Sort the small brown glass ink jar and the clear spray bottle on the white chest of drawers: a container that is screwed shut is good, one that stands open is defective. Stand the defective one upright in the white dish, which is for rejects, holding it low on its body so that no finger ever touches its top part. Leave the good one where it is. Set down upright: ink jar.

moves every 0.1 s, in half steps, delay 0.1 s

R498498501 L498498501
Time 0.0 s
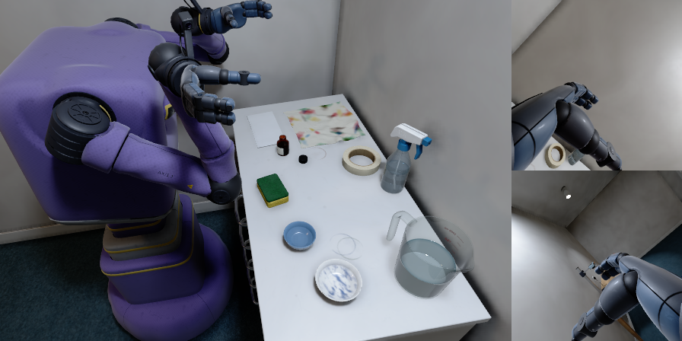C544 R490555349594503466466492406083t517489604i526592607m507592607e469629379 L492564455559498419420505441083t517511604i526408607m507408607e455614532

R504504513499498502500
R516516533499492504500
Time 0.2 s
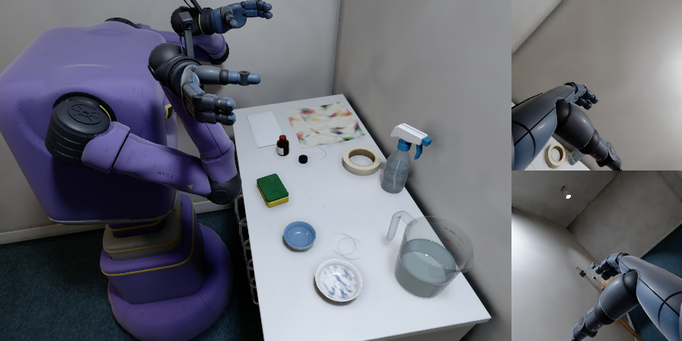C544 R490555350594504466467492406083t517489604i526592607m507592607e469630380 L492564455559498419420505441083t517511604i526408607m507408607e455614532

R528526550499488509500
R535534560497486511500
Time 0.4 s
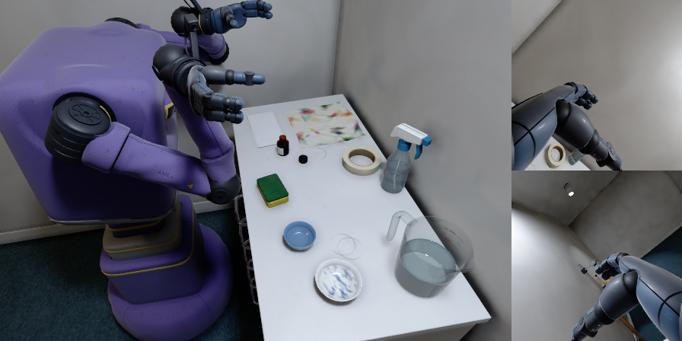C544 R494558356595507471471490405083t517489604i526592607m507592607e467632383 L492564455559498419420505441083t517511604i526408607m507408607e455614532

R538540568497482511500
R539546574498480513500
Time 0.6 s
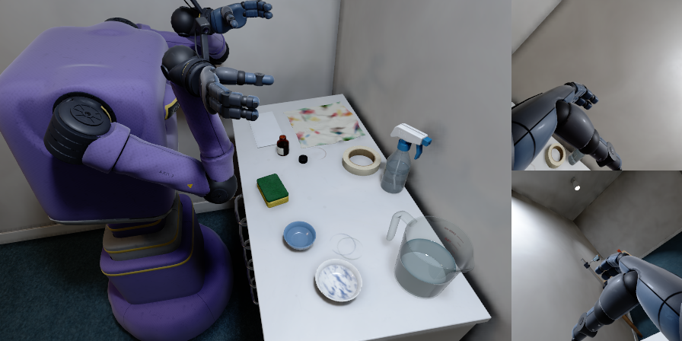C544 R498563363597511477478488403083t517489604i526592607m507592607e464636386 L492564455559498420420505441083t517511604i526408607m507408607e455614532

R538548576496480514500
R535548573496480514500
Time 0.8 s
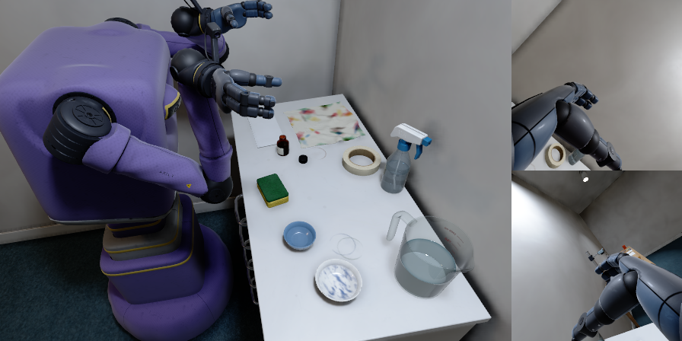C544 R503569372597516484486486402083t517489604i526592607m507592607e461640389 L492564455559498420420505441083t517511604i526408607m507408607e455614532

R532550572496478516500
R529552573496478516500e473524508
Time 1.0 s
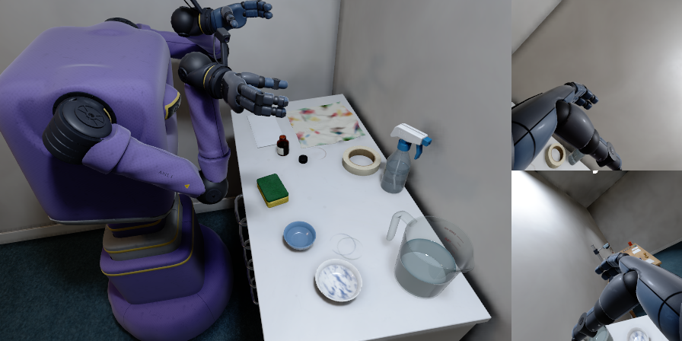C544 R507575380597522491495484401083t517489604i526592607m507592607e457643392 L492564455559498419420505441083t517511604i526408607m507408607e455614532

R527556573496478516500e481520485
R526558570497476518500e482520489
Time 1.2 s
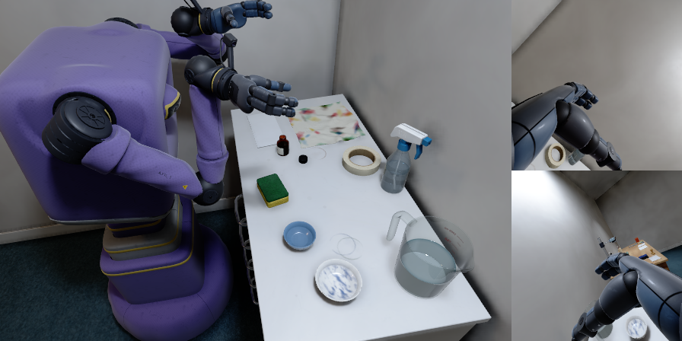C544 R510581388596527499504482402083t517489604i526592607m507592607e455646391 L492564455559498419420505441083t517511604i526408607m507408607e455614532

R522560571497476518500e474522504
R517562570497476518500
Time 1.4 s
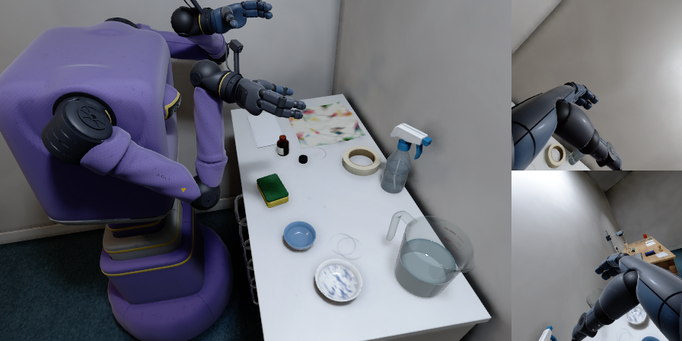C544 R513589396594534507514481403083t517489604i526592607m507592607e452648391 L492564455559498419420505441083t517511604i526408607m507408607e455614532

R513564569497474518500
R510566566495472518500e478518490
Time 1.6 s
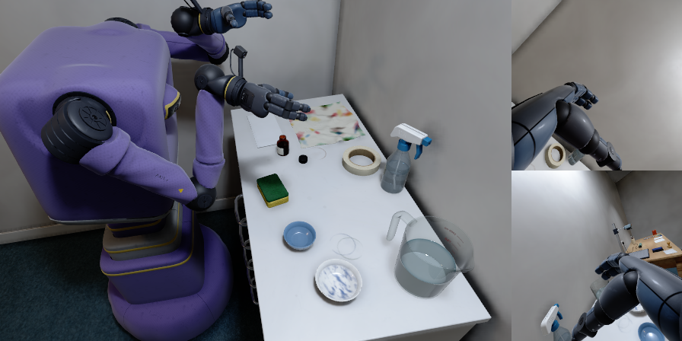C544 R514596405590541516525482405083t517489604i526592607m507592607e448651392 L492564455559498419420505441083t517511604i526408607m507408607e455614532

R505566563495474518500e487514477
R500570561496474520500e479516487
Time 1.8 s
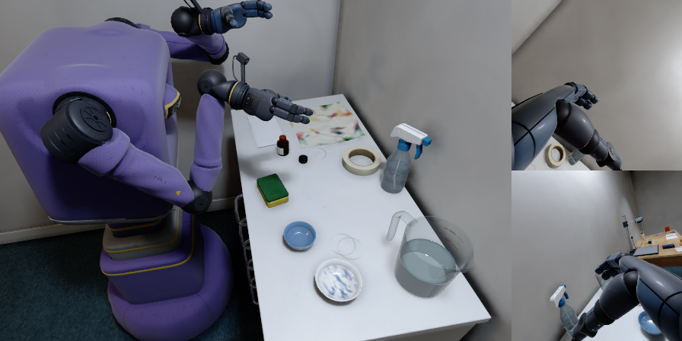C544 R515604412585547524536482408083t517489604i526592607m507592607e447652390 L492564455559498419420505441083t517511604i526408607m507408607e455614532

R495570560496472520500e470520499
R491572559496472520500e468520499
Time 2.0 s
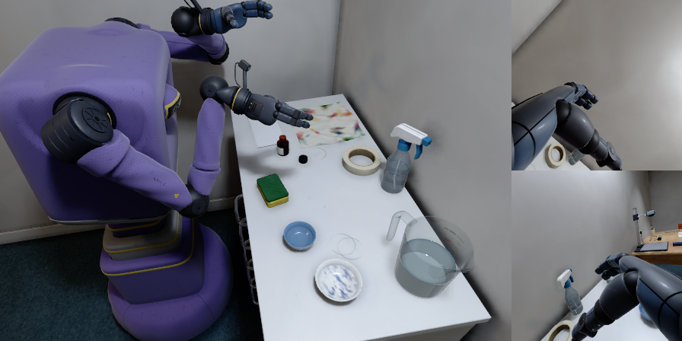C544 R515613419578554531546483413083t517489604i526592607m507592607e443655390 L492564455559498419420505441083t517511604i526408607m507408607e455614532

R487572554496472520500
R482574551498472520500
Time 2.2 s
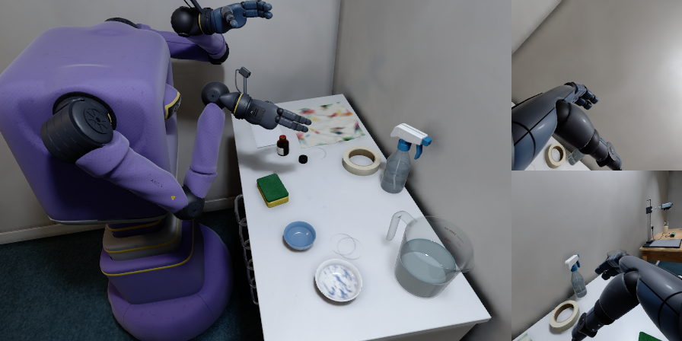C544 R513621426570560538557486419083t517489604i526592607m507592607e440657389 L492564455559498419420505441083t517511604i526408607m507408607e455614532

R477574547498474520500
R474572544495474518500
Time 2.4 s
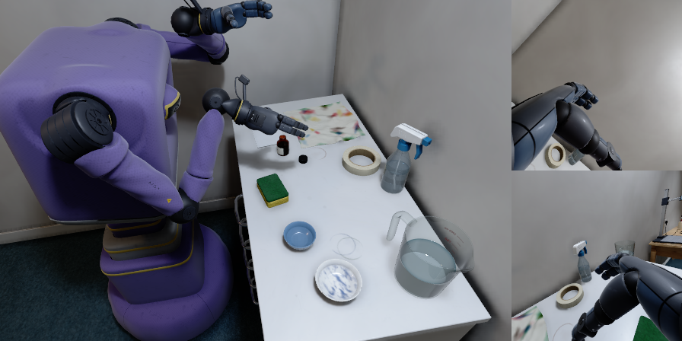C544 R511630431561566544565490425083t517489604i526592607m507592607e436659388 L492564455559498419420505441083t517511604i526408607m507408607e455614532

R471572540495472518500
R467570537495474518500
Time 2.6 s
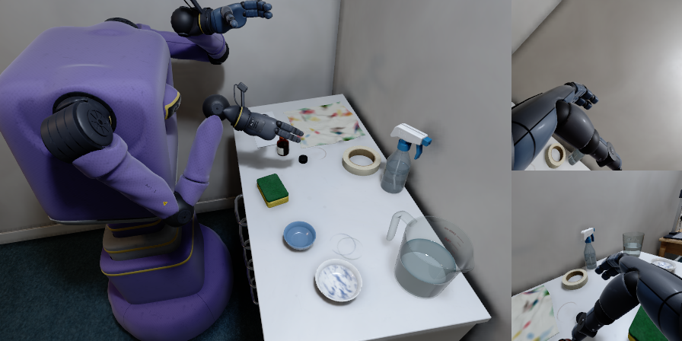C544 R507638436551571549574493433083t517489604i526592607m507592607e432661387 L492564455559498419420505441083t517511604i526408607m507408607e455614532

R468562531497478518500
R472552523498480513500
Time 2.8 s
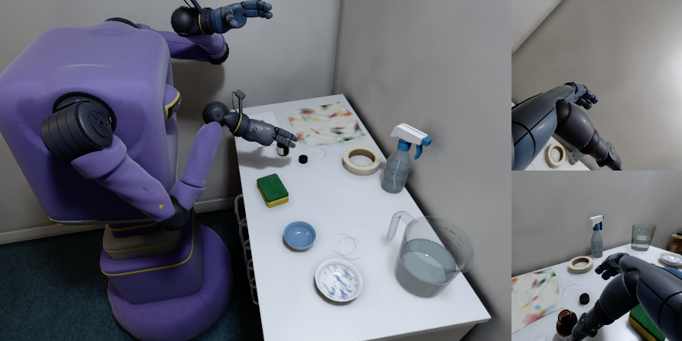C544 R504646440542575551579497439083t517489604i526592607m507592607e429662385 L492564455559498419420505441083t517511604i526408607m507408607e455614532

R479534515499486509500
R489512505
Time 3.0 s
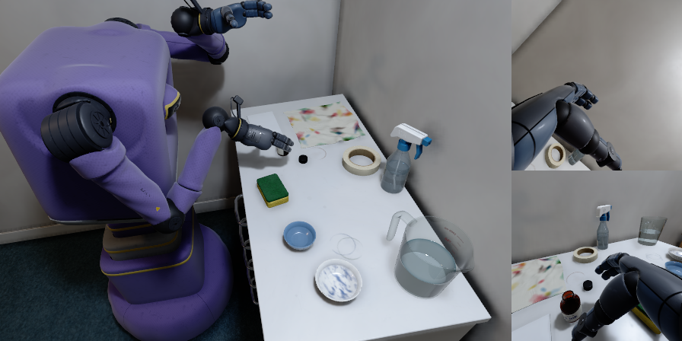C544 R501651441536577553583500444083t517489604i526592607m507592607e427663384 L492564455559498419420505441083t517511604i526408607m507408607e455614532

hold
hold
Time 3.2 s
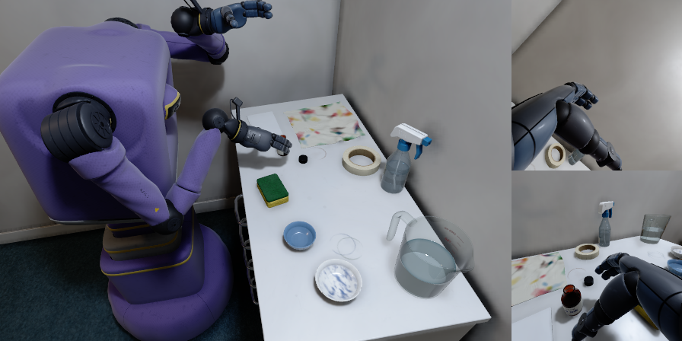C544 R501651442536577553583500444083t517489604i526592607m507592607e426663384 L492564455559498419420505441083t517511604i526408607m507408607e455614532

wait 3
R498494499
hold
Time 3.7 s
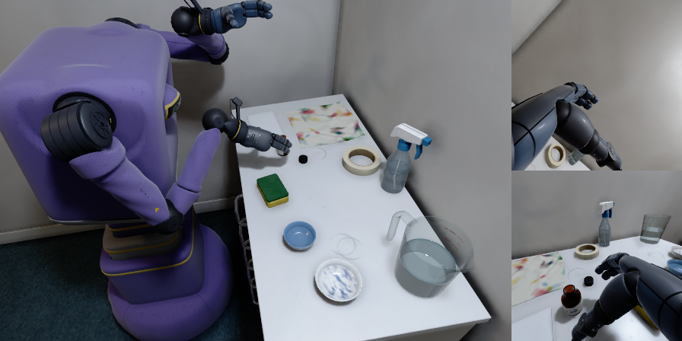C544 R501650442536577553583500444083t517489604i526592607m507592607e427663384 L492564455559498419420505441083t517511604i526408607m507408607e455614532

hold
R499500502t500501500i500499500m500499500
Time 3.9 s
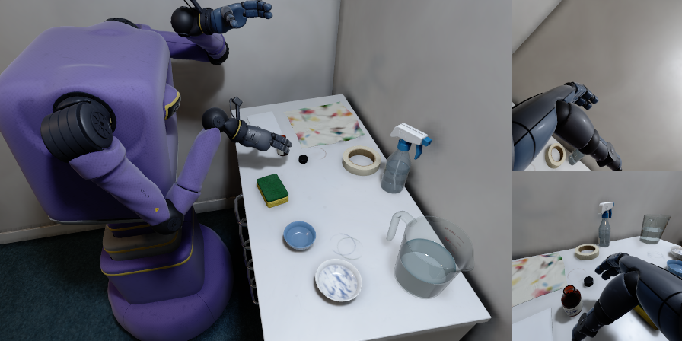C544 R501650441536577553583500444083t517489604i526592607m507592607e427663384 L492564455559498419420505441083t517511604i526408607m507408607e455614532

R506510513t500504501i500495500m500495500
R515522523
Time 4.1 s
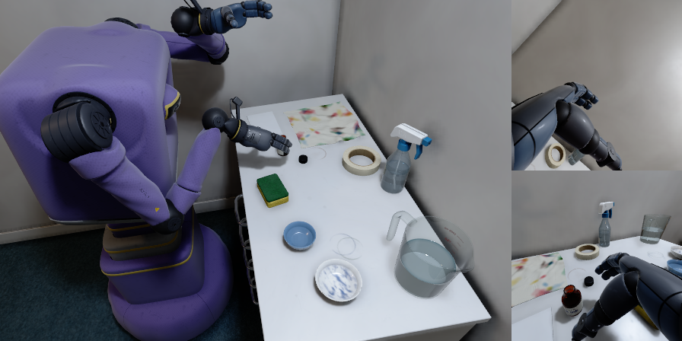C544 R502651443536577553583500444083t517491605i526590607m507590607e427663385 L492564455559498419420505441083t517511604i526408607m507408607e455614532

R519532528t500507501i500495500m500495500
R520536530t500505501i500495500m500495500
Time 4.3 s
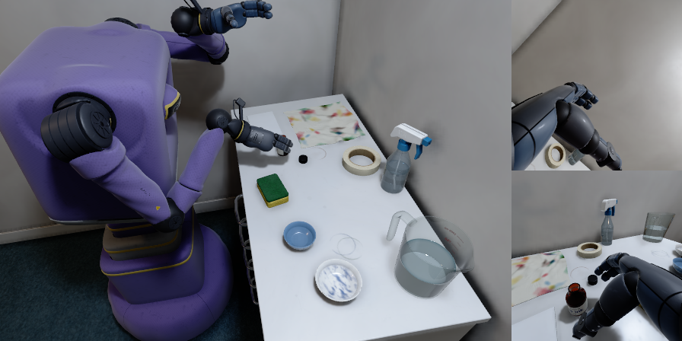C544 R504655446536577553583500444078t517494605i526587607m507587607e427663386 L492564455559498420420505441083t517511604i526408607m507408607e455614532

R517534528500500500500t500510502i500494501m500497501
R513532523t500501500i500498500m500498500
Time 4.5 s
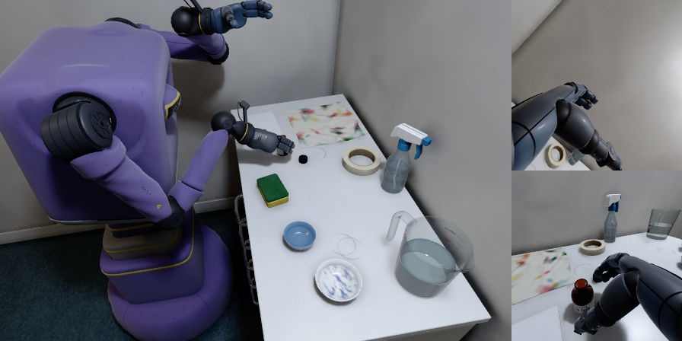C544 R506660449536577553583500444071t517498606i526584607m507584607e427662388 L492564455559498420420505441083t517511604i526408607m507408607e455614532

R512526517t500509501i500494500m500497500
R509518514t500497499i500501499m500501499
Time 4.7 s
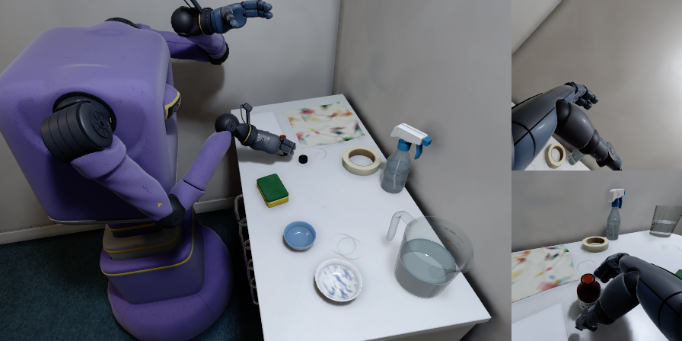C544 R508663451536577553583500444067t517500606i526583607m507583607e427662389 L492564455559498419420505441083t517511604i526408607m507408607e455614532

R502508508i500501500m500501500
hold
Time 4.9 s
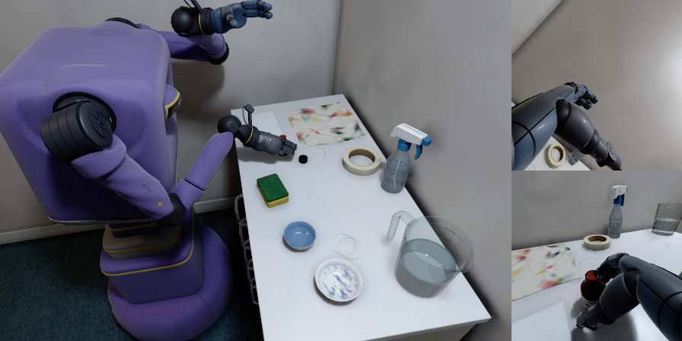C544 R508664452536577553583500444068t517500606i526583606m507583606e428662389 L492564455559498419420505441083t517511604i526408607m507408607e455614532

hold
hold
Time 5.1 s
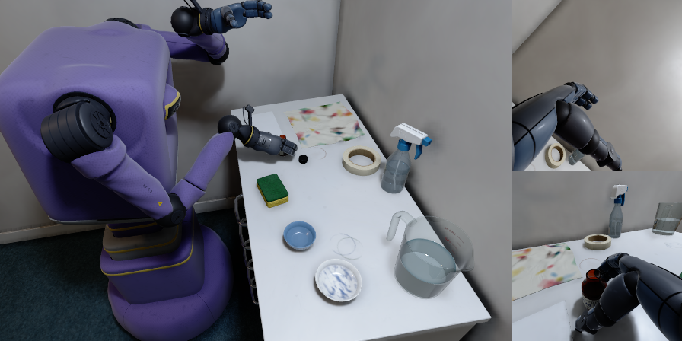C544 R508664452536577553583500444071t517497606i526584607m507584607e427662389 L492564455559498419420505441083t517511604i526408607m507408607e455614532

Rt500506500i500495500m500495500
Rt500512500i500489500m500489500
Rt500512500i500489500m500489500
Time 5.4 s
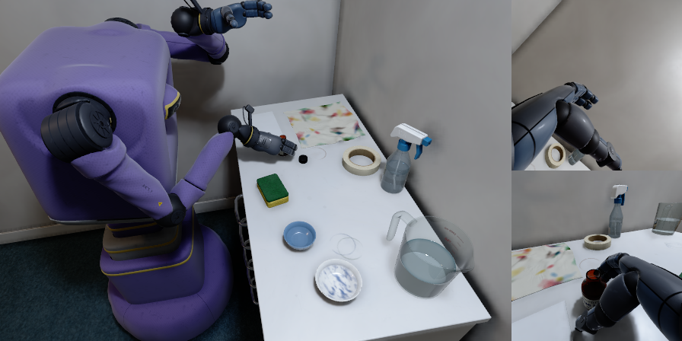C544 R508664452536577553583500444061t517503606i526579607m507579607e427662389 L492564455559498419420505441083t517511604i526408607m507408607e455614532

Rt500511500i500489500m500489500
Rt500499500i500499500m500499500
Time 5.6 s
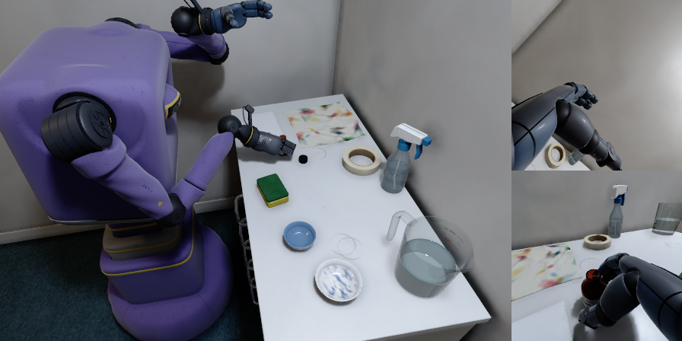C544 R508664452536577553583500444047t517510606i526572607m507572607e427662389 L492564455559498419420505441083t517511604i526408607m507408607e455614532

Rt500508499i500494499m500497499
Rt500503500i500495500m500495500
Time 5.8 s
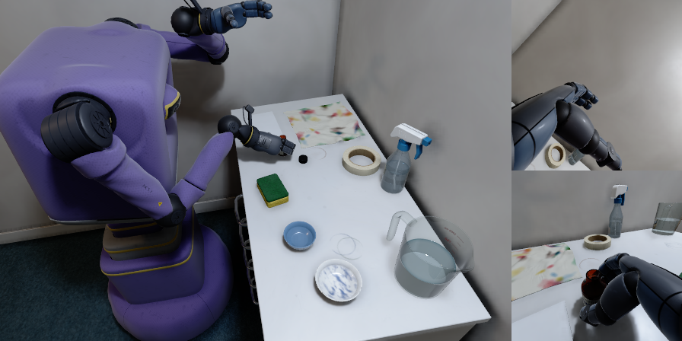C544 R508664452536577553583500444045t517510606i526571607m507571607e427662389 L492564455559498419420505441083t517511604i526408607m507408607e455614532

Ri500495500m500495500
Rt500502500i500498500m500499500
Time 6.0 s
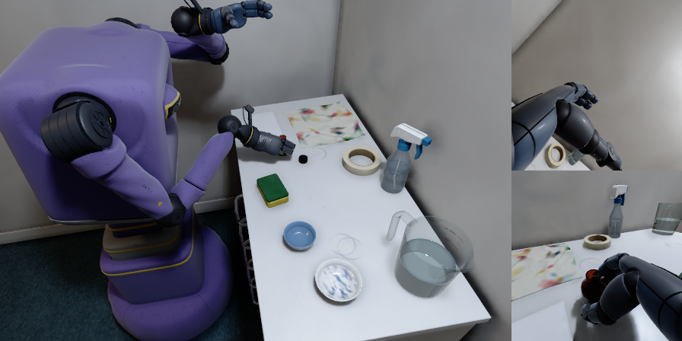C544 R508664452536577553583500444038t517514606i526567607m507567607e427662389 L492564455559498419420505441083t517511604i526408607m507408607e455614532

Rt501516497i500490497m500495499
Rt502528493i500482495m500490498
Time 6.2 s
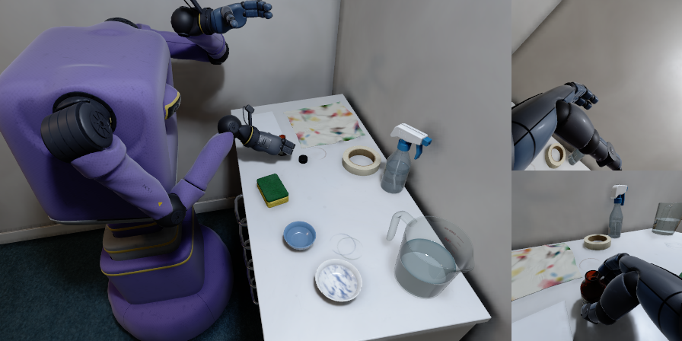C544 R508664452536577553583500444035t517516605i526566606m507566606e427662389 L492564455559498419420505441083t517511604i526408607m507408607e455614532

Rt502528492i500481494m500490498
R499494498t501523494m500490498
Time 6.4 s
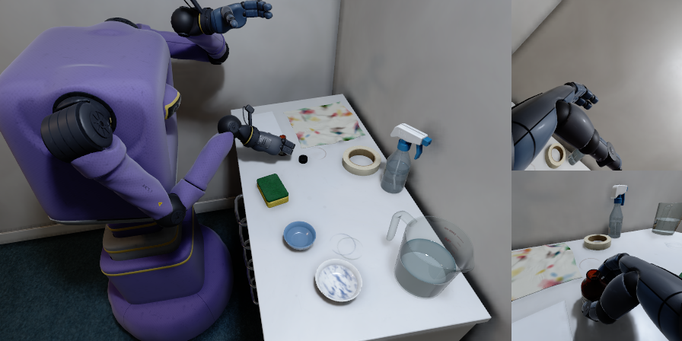C544 R508664452536577553583500444032t517517605i526565606m507565606e427662389 L492564455559498419420505441083t517511604i526408607m507408607e455614532

R499484496500504500500t501518496i500486497m500493499
R500470494500510500500t501513497i500490497m500495499
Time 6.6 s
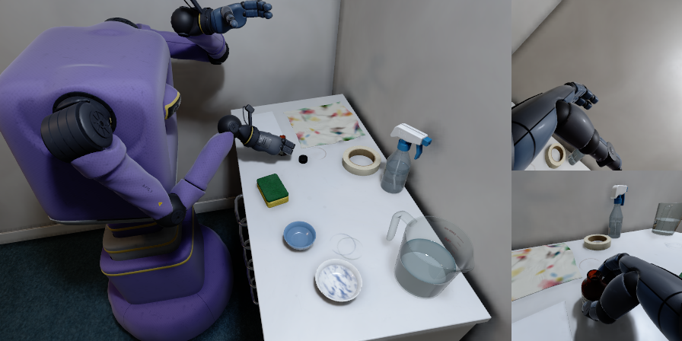C544 R508663452536577553582500443033t517517606i526565606m507565606e428662390 L492564455559498419420505441083t517511604i526408607m507408607e455614532

R500458485500514500500t500510498i500493498m500496499e514492512
R500454473500516500500t500507499i500494499m500497500e525490499
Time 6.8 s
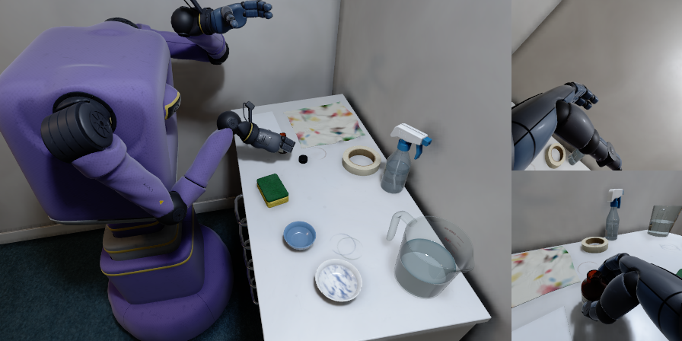C544 R509659451539577551579500439033t517517605i526565606m507565606e429661391 L492564455559498419420505441083t517511604i526408607m507408607e455614532

R500458465500516500500t500505499i500496499m500498499e531490486
R501466462500514500500t500504500i500497500m500498500e523492487
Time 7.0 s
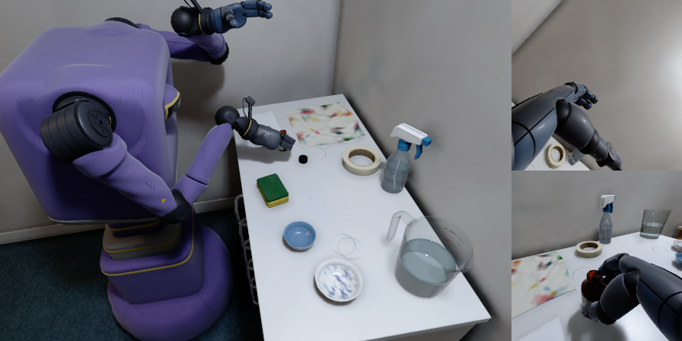C544 R509655447542577548575500434034t517516606i526566607m507566607e432660390 L492564455559498419420505441083t517511604i526408607m507408607e455614532

R501478477500508500500t500503500m500499500
R500490492m500498500 L496496499
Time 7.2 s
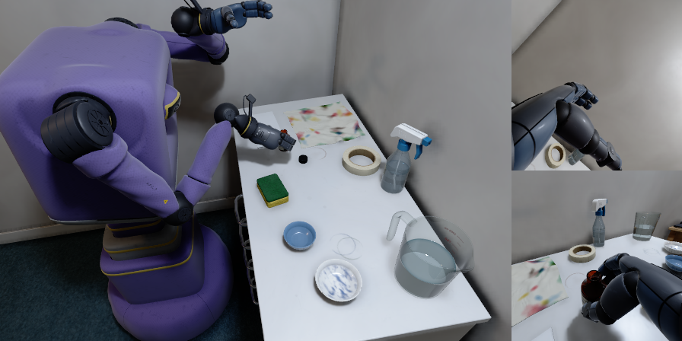C544 R509652444544577547573500432035t517515606i526566607m507566607e433660389 L492564455559498419420505441083t517511604i526408607m507408607e455614532

Rt500505499
Ri500497499
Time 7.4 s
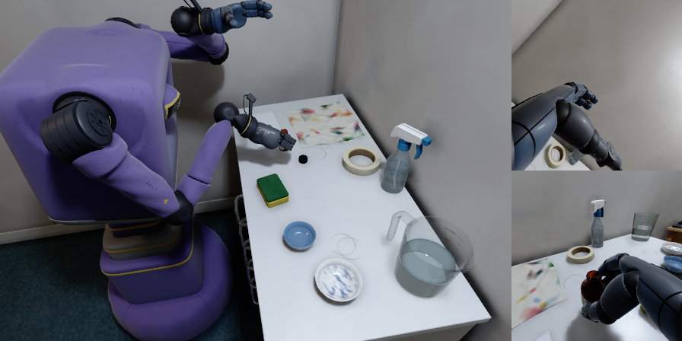C544 R509652444544577547573500431035t517515606i526565607m507566607e433660389 L491564455559498419420505441083t517511604i526408607m507408607e455614532

Rt500504499
hold
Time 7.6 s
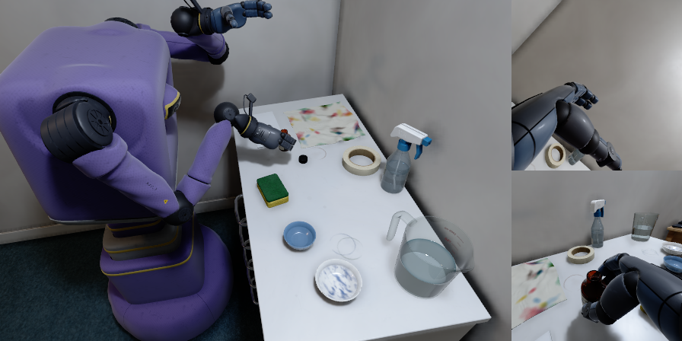C544 R509652444544577547573500432035t517515605i526566607m507566607e433660389 L491564455559498419420505441083t517511604i526408607m507408607e455614532

Rt500506499i500496499
R498500501t501508499i500495499m500497499
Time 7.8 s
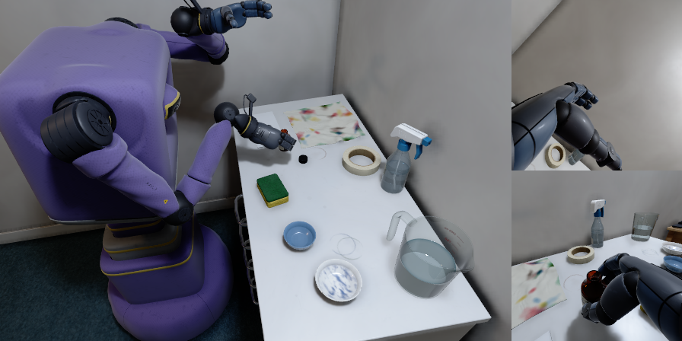C544 R509652444544577547573500432035t517515605i526565607m507565607e433660389 L491564455559498419420505441083t517511604i526408607m507408607e455614532

Rt501509499
Ri500494498
